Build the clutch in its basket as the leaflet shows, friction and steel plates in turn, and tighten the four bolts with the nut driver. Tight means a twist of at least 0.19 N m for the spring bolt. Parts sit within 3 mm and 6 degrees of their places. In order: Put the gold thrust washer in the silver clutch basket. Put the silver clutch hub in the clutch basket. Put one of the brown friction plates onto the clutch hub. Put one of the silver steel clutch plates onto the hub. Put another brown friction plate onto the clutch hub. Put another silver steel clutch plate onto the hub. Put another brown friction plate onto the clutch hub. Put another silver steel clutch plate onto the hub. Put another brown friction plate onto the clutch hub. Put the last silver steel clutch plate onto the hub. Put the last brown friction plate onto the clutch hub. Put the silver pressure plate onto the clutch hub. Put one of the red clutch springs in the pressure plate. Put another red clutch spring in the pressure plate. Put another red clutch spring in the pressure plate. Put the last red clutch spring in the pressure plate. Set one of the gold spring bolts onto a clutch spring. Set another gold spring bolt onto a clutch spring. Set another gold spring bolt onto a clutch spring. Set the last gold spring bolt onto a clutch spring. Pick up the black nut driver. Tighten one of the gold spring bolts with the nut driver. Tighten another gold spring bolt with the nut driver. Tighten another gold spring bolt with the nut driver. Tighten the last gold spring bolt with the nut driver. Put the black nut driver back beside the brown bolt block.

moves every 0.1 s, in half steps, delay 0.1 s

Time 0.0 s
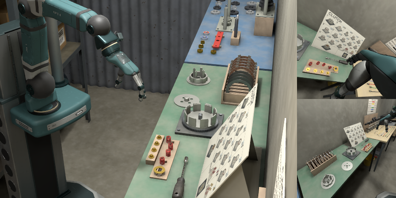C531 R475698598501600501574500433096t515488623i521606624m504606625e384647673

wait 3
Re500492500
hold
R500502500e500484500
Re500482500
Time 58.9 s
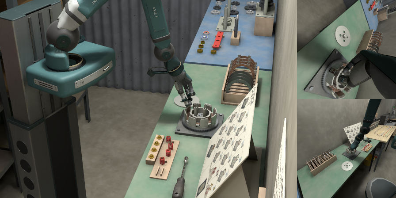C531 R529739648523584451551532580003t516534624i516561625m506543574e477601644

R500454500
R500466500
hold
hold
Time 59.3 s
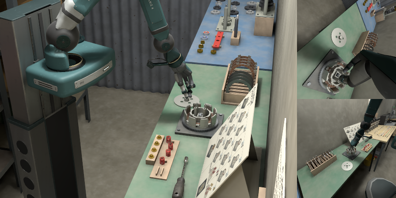C531 R528731648523584451551532580003t516534624i516561625m506543574e470595642

hold
hold
hold
R514496513499498498500
R529492529501496498500
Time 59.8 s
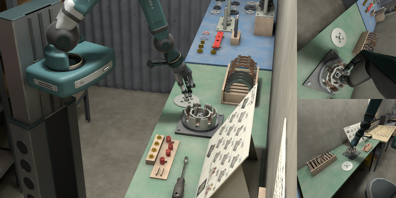C531 R529731648523584451551532580003t516534624i516561625m506543574e470595642

R547486549501494498500
R561482568503492497500
R576478584505490495500
R585474594505490495500
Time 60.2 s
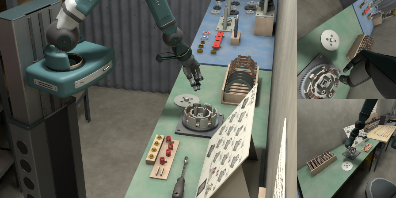C531 R540728659527585454548530583003t516534624i516561625m506543574e471597646

R591474599505492495500
R591474601507492494500
R589474601507492494500
R589474601507494494500
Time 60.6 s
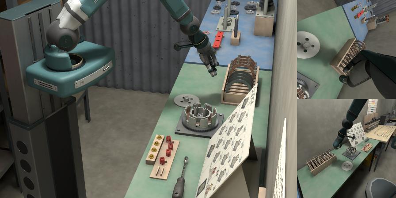C531 R559722680533585459543525587003t516534624i516561625m506543574e476603653

R583476595507496494500
R577478586507496494500
R566488571
R556502550503498497500
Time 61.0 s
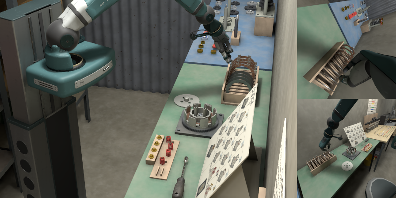C531 R576718699536586463541520589003t516534624i516561625m506543574e482613661

R545528527503500497500
R536546508501502498500
R526550497
R519540494501502498500
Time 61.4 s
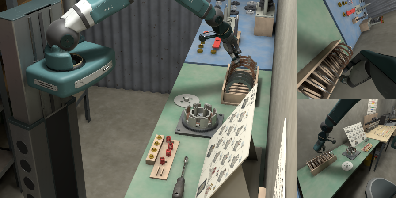C531 R585724704536586464542519589003t516534624i516561625m506543574e488624665

R512524497
hold
R500500500500500500500
hold
hold
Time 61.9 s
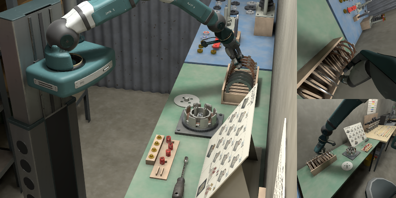C531 R587728703537586464543519588003t516534624i516561625m506543574e490630665

hold
R505510496
R511522495500502500500
R513528494
R512524497
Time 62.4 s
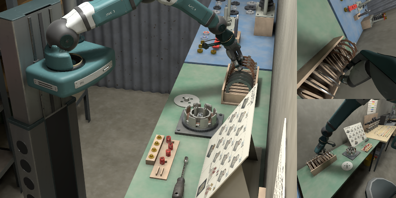C531 R588731703536586464543519588003t516534624i516561625m506543574e491632665

R506514498
hold
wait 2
Rt499503500i500496500
hold
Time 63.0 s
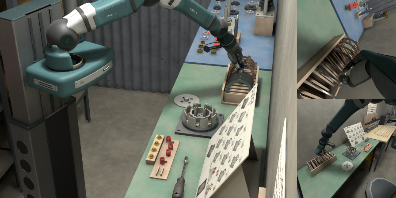C531 R590734703536586464544519588003t516534624i516561625m506543574e492635665

Ri500496500
Rt500503500i500496500
Ri500496500
Rt500503500i500496500
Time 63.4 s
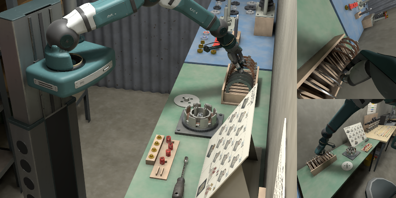C531 R590734703536586464544519588000t515538624i516555625m506543574e492635665

Rt500503501i501495500
Rt500499500i500499500
Rt501504498i501495497m500500499
Rt502510496i502491496m500500497
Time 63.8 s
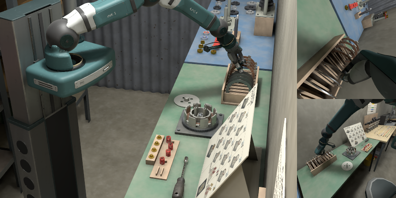C531 R590734703536586464544519588000t515538624i516553625m506543574e492635665

Rt501513495i502489495
Rm500500497
Rt501511496m500500497
Rm500500497
R499496498m500500497
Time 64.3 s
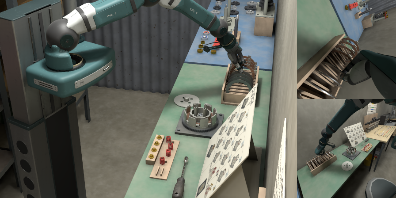C531 R590734703536586464544519588000t515539623i517552625m506544570e492635665

R499492498
R499482498m500500497
R500468500
R500448500m500500497
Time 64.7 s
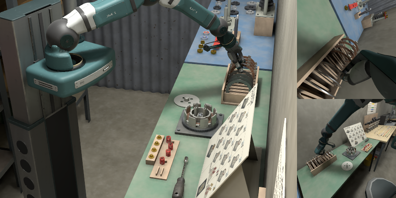C531 R590732703536586464544519588000t515539624i517552625m506544567e492634665

R496432499
R482426503500498500500
R461426509500496500500m500501498
R442434515500494500500
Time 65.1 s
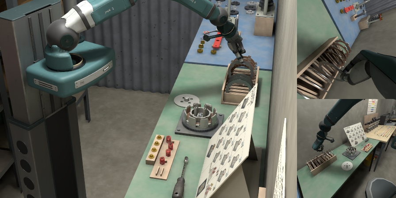C531 R587718703537586464543518589000t515540623i517552625m506544564e486622664

R428442518501494502500
R423456516496490501500
R427468506491482498500
R435486490484474494500
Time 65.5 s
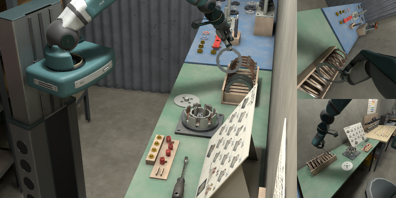C531 R572707706540585466537519591000t515540623i517552625m506545563e476607663

R446506470476466490500
R447522453468454484500
R443528439461446480500
R436530431457440479500
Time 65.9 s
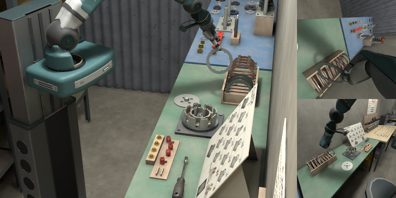C531 R563708701555576465517531593000t515540623i517552625m506545563e471601661

R435534425452438478500
R434536423452438478500
R436534421450440479500
R435534417448440479500
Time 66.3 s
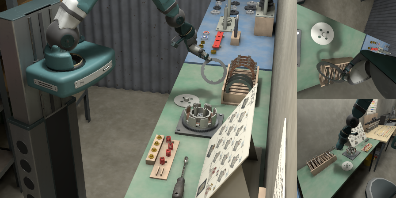C531 R550714687580554474486559579000t515540623i517552625m506545563e466596656

R434534415448440479500
R437538410448444479500
R440544401450450477500
R450548398456462477500
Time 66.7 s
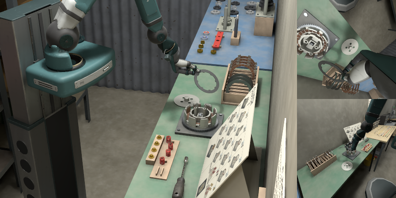C531 R536721668595532499471588537000t515540623i517552625m506545563e468595650

R462548403465478479500
R477540419476490482500
R485530440484496486500
R491518463490498493500
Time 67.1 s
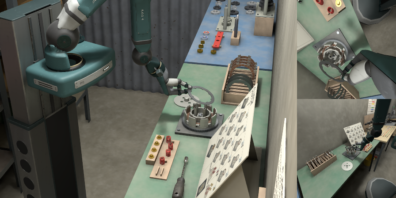C531 R529729652598520508479597514000t515540623i517552625m506545563e477602646

R496508480495500497500
hold
hold
hold
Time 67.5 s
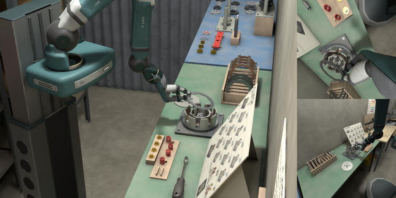C531 R528731648598517508483598509000t516540623i517552625m506545563e481605644

R504514499
R506530500499500502500
R506534500499500504500
R504530501
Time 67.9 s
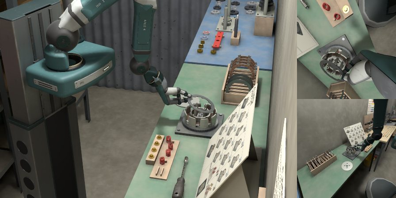C531 R529736648598518508481598509000t516540623i517552625m506545563e484609645

R500524500
R500520500
R501518502
R501516504
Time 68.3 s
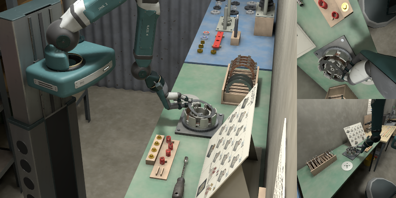C531 R529741648598519508481598509000t516540623i517552625m506545563e487614645

hold
R499502502
hold
hold
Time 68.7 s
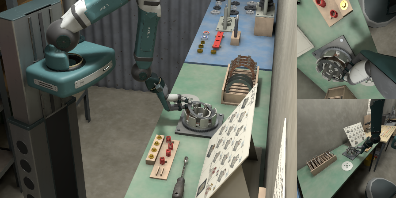C531 R529742648598519508481598509000t516540623i517552625m506545563e488615646

hold
R498500501500500500500t501505498i501495498
Rt500501500i500499500
Rt500498500i500502500
Rt500496500i500504500
Ri499504500
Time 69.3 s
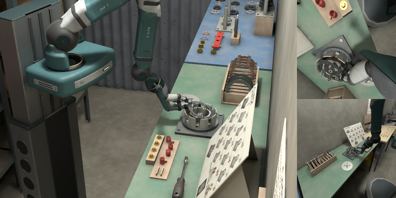C531 R529742648598519509480598509000t516537624i517552625m506545563e488615646

hold
Rt500500499i499506501
R500500500t500501500i499507501
R493500504500498500500i499508501
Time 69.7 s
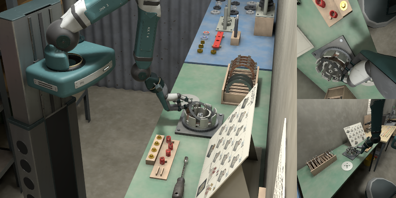C531 R529742648598519509481598509000t516535623i517552623m506545563e488615646

R478498510500496500500i498509502
R471494515500494500500
R473488514i499506502
R480482510500496500500t500499500i500502500m500500502
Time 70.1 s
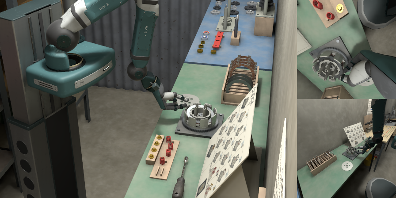C531 R525741651598519511480598508001t516536624i516560625m507545563e487614647

R487478506t500498500i500499500m500497504
R495480504t499497501i500499500m500499507
Rm500500504
R500498500m500500503
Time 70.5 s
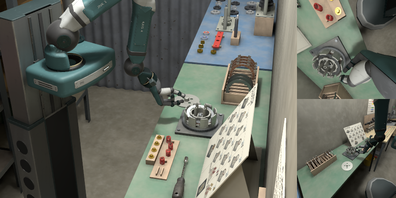C531 R522737652597519513480598508003t515534624i516561625m507543568e484610648

Rm500500502
hold
Rm500500502
Rm500500502
R500498500504504501500m500500502
R502498501512512505500m500500502
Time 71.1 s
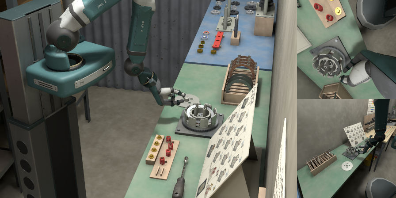C531 R522737652597519513480598508004t515533625i516561625m507543571e484610648

R505498503520524511500m500500502
R507496504530536518500
R508494506538548522500m499501501
R510494507543556525500
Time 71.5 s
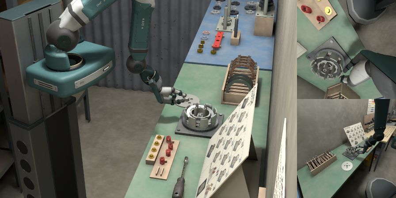C531 R523737652597525500475594525004t515533625i516561625m507543574e481607648

R512492507543562527500
R515492508541566528500
R515492508539568528500
R514492506537570527500
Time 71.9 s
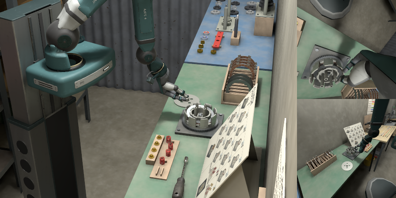C531 R525736652583548471478576562004t515533625i516561625m506544574e475601648

R516492506536572525500
R518494503534574524500
R518494503531576522500
R518494503529576523500
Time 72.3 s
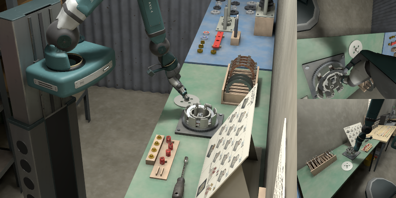C531 R527736652551571451505555584004t515533625i516561625m506544574e473598647

R517496501527576521500
R518496499525578522500
R518496497523578521500
R516498498520578519500
